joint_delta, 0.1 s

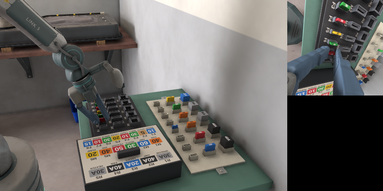R joints -22 -2 143 -13 18 113, 394 124 858, 37 7 -93, 91 16 37, 18. Torso joints 20. Base. Camera 450 -644 1336, 10 88 -46, 99 -11 0

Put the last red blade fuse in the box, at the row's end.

R500516507482478519482 B500500500
